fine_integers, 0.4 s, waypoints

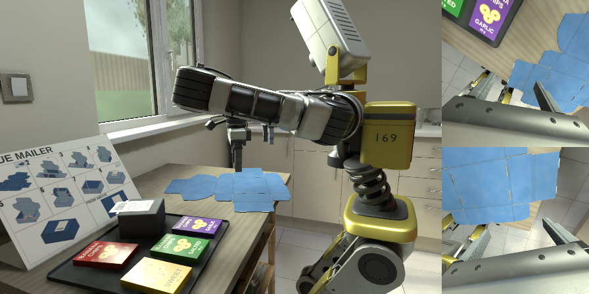R 402 -321 177, -4 6 -100, 56 -82 -7, 110. L 340 111 178, 3 -5 -100, 56 -82 6, 81. Base. Camera -59 848 403, 52 -83 -20, -85 -52 -3
40209,-32114,17732,-29361,-9105,326,11000,33980,11051,17791,29425,9099,256,8100,0,0,0

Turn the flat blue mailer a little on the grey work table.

40156,-32073,17771,-29264,-9236,265,11000,33866,11057,17788,29367,9034,237,8100,2105,-98,-1163
